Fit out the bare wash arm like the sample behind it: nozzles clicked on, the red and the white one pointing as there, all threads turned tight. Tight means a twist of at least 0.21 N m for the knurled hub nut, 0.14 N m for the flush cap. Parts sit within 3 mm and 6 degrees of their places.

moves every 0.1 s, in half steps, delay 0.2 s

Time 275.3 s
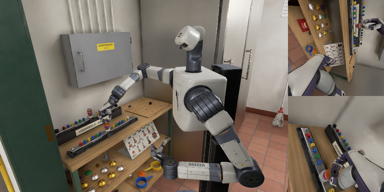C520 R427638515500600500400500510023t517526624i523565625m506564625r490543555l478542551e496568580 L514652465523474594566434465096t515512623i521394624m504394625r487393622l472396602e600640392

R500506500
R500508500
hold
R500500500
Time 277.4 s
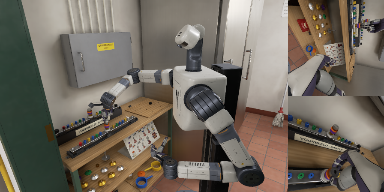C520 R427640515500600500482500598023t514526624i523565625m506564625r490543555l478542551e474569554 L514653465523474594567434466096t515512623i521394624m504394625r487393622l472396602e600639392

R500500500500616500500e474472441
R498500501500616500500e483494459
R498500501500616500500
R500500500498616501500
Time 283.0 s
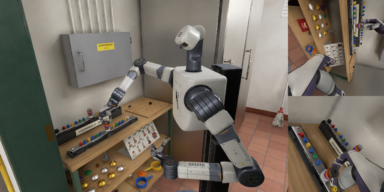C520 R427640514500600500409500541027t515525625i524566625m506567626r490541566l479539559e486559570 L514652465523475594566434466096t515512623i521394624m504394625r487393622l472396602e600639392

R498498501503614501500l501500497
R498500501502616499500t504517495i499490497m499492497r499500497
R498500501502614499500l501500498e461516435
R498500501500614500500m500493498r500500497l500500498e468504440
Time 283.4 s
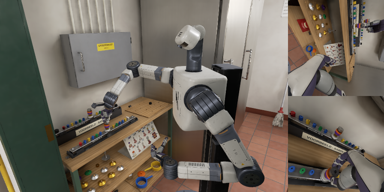C520 R427640514500600500466500594023t513527624i524565625m506565625r491541563l479539557e474563555 L514652465523474594566434465096t515512623i521394624m504394625r487393622l472396602e600639392

R498498501500616500500t504518495m500494498r500500497l500500498e471494441
R498498501500616500500
R496500502500614500500t505518496r500501497l500501498e485510467
R496500502500616500500e494504480
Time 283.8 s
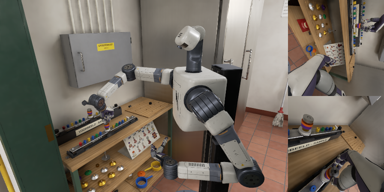C520 R427640514500600500546500589022t513527624i524565625m506564625r490540559l479539554e469564544 L514652465523474594566434465096t515512623i521394624m504394625r487393622l472396602e600639392

R496498502499614503500
R497500504499616503500r500501499l500501499
R497500504498616501500
R499500503498616501500
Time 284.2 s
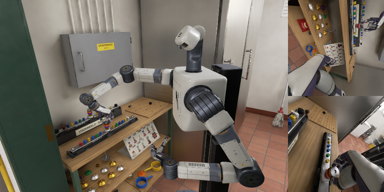C520 R427640514500600501596500528022t514527624i525565625m506564625r490541557l479540552e469566543 L514652465523474594566434465096t515512623i521394624m504394625r487393622l472396602e600639392

R500500504498614501500t505517495i498490497r499501499l500501499
R500500504499616503500
R500500504499616503500
R500500504498616501500
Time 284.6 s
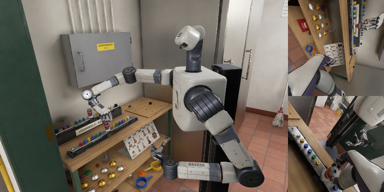C520 R427640514500600501581500441022t514527624i524565625m506564625r490543556l478542551e475569556 L514652465523474594566434465096t515512623i521394624m504394625r487393622l472396602e600639392

R500500504498616501500
R501500502499610503500
R501500502499570503500
hold
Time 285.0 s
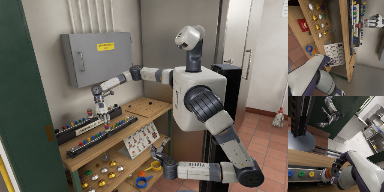C520 R427640514501600501523501403022t514527624i524565625m506564625r490543556l478542551e488567572 L514652465523474594566434465096t515512623i521394624m504394625r487393622l472396602e600639392

R501500502498506501500
hold
hold
R501500502501494502500t503509498i499495499m500497499
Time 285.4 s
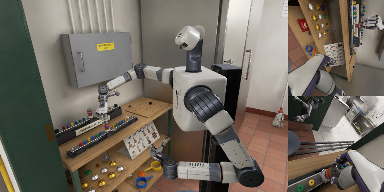C520 R427640514501600500501500400022t514527624i524565625m506564625r490543556l478542551e491567575 L514652465523474594566434465096t515512623i521394624m504394625r487393622l472396602e600639392

R501500502501482502500t500499500i500499500m500499500
R499500503501446502500t500498500i500502500m500502500
R499500503501408502500t500496500i500504500m500504500
R501502502500388500500t500496500i500504500m500504500
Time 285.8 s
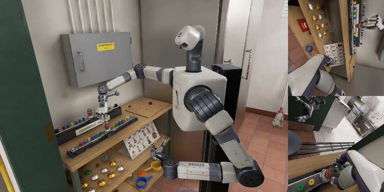C520 R427640514501600500511500401025t514526625i524566626m506565625r490543556l478542551e488568572 L514652465523474594566434465096t515512623i521394624m504394625r487393622l472396602e600639392

R500500500500382500500e434504413
R500500500499384498500
R498498501500384500500t501500500m500501500r500498503l500500503
R498500501502384499500r500498506l501498505
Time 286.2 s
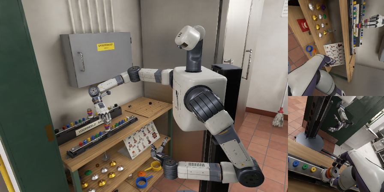C520 R427640514500600500578500437033t514522624i524571626m506569625r490543556l478542551e475570555 L514652465523474594566434466096t515512623i521394624m504394625r487393622l472396602e600640392

R498500501502384499500t501501500m501501500r500499504l501497504
R500500500502382499500i499500500r500500502l501498504e480476454
R500498500501384502500r500500502l500500503
R498498501501384502500
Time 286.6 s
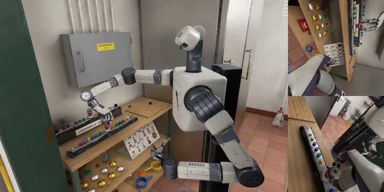C520 R427640514501600499599499514033t515522624i524571626m506570625r490541561l478540556e469568543 L514652465523474594566434465096t515512623i521394624m504394625r487393622l472396602e600639392

R499500503500384500500r500500502l500500502
R500500500502384499500r500500502
R500500500500386500500r500500502
R500500500500384500500r500500502l501500501e520460535
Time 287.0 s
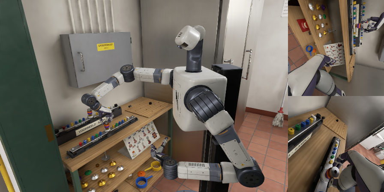C520 R427640515500600500556500583033t515523624i523571626m507570625r490541563l478540559e469561544 L514652465523474594566434465096t515512623i521394624m504394625r487393622l472396602e600639392

R500500500500384500500
R500498500500384500500
R503500501500386500500e544490572
R501500502500386500500e554504582
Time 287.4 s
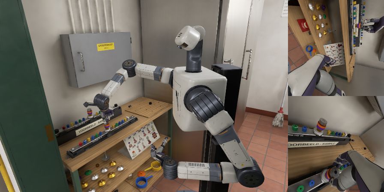C520 R427640514500600500476500597033t515523624i523571626m507570625r490541565l479539560e474554553 L514652465523474594566434465096t515512623i521394624m504394625r487393622l472396602e600640392

R500500500500386500500e566520592
R500500500500386500500
R501500502498392501500e580532584
R499498503498430501500
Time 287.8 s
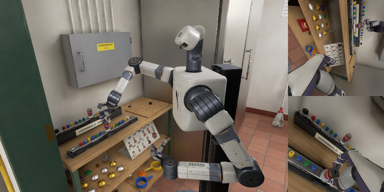C520 R427640514501600500413500549033t515523624i523571626m507570625r490541565l479539560e487556570 L514652465523475594566434465096t515512623i521394624m504394625r487393622l472396602e600639392

hold
hold
hold
hold
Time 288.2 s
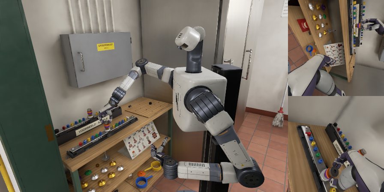C520 R427640515500600500400500509033t515523624i523571626m507570625r490541565l479539560e494559577 L514652465523475594566434466096t515512623i521394624m504394625r487393622l472396602e600640392

hold
R501502502500500500500
hold
hold
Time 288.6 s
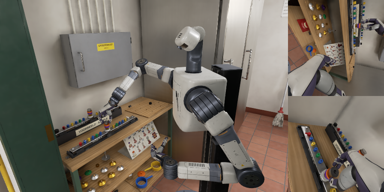C520 R427640515500600500401500510033t515523624i523571626m507570625r490541565l479539560e494559577 L514652465523474594566434466096t515512623i521394624m504394625r487393622l472396602e600640392

R498500501
hold
hold
R500500500
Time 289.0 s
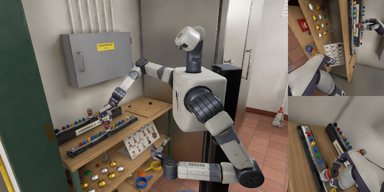C520 R427640515500600500400500510033t515523624i523571626m507570625r490541565l479539560e494559577 L514652465523474594566434465096t515512623i521394624m504394625r487393622l472396602e600640392

R500500500500502500500t500505500i500494500m500495500
R500500500500504500500
R499500498500510500500t500501500i500493500m500495500
R499500498500518500500i500498500m500495500
R499500498500542500500m500495500
R500500500500578500500t501509499i500495499m500498499l500500499
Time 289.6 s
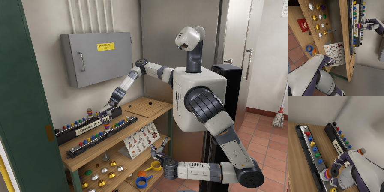C520 R427640515500600500401500515027t514524625i524566626m507566626r490541565l479539560e492559576 L514652465523474594566434465096t515512623i521394624m504394625r487393622l472396602e600640392

R502502499500604500500t502516496i499492497m499496497r500500498l500500497
R502502499502612499500t502521495i499490497m499493496r500500497
R500500500502616499500t503519495m499492496l501500497
R498500501502614499500i498490497m500491497r500500497l501501498
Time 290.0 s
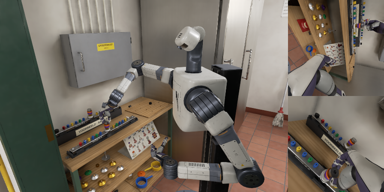C520 R427640515500600499425500566024t514526624i524564626m506565625r490541564l479539558e481562564 L514652465523474594566434465096t515512623i521394624m504394625r487393622l472396602e600640392

R500500500502614499500r500500497l501501498e454516429
R500500500502614499500l500500498e461494430 Le500496500
R500500500500614500500r500501497l500500498e470486439
R500500500501614502500e478492449
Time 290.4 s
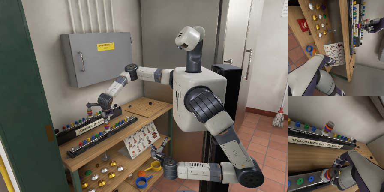C520 R427640515500600500497500600023t514526624i524564625m507565625r490541561l479540555e472564550 L514652465523474594566434465096t515512623i521394624m504394625r487393622l472396602e600639392

R498500501500616500500r500501497l500501498
R498500501500614500500e492518481
R498500501500614500500
R498500501500614500500t504518495r500501499l500501499
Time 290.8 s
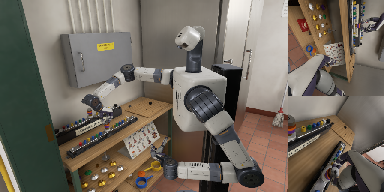C520 R427640514500600500571500571023t513526624i524564625m507565625r490542558l478541553e468565542 L514652465523474594566434465096t515512623i521394624m504394625r487393622l472396602e600640392

R498500501500614500500
R498500501499614503500
R499500503499614503500
R499502503499614503500
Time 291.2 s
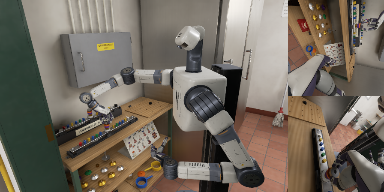C520 R427640514501600501600499497023t514526624i524564626m507565625r490542557l478542551e470570547 L514652465523474594566434466096t515512623i521394624m504394625r487393622l472396602e600639392

R497502504500616500500
R497500504498614501500
R499500503499614503500
R500500504499614503500
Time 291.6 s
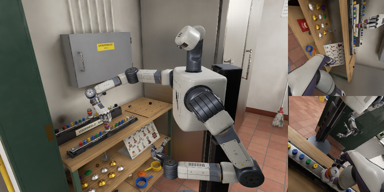C520 R427640514501600501567500426023t514526624i524564626m507565625r490542557l478542551e479571563 L514652465523474594566434465096t515512623i521394624m504394625r487393622l472396602e600639392

R499500503499590503500
R499500503499548503500
hold
hold
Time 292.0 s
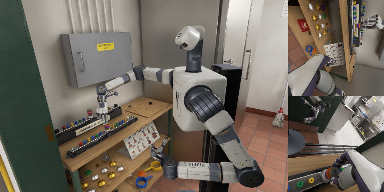C520 R427640514501600500504500400023t514527624i524565626m507565625r490542557l478542551e491569575 L514652465523475594566434466096t515512623i521394624m504394625r487393622l472396602e600639392

hold
R499500503501494502500t502513497i499492498m499493497
R499500503500482500500t501504499i500497499m500497499
R499500503500446500500t500499500i500501500m500501500
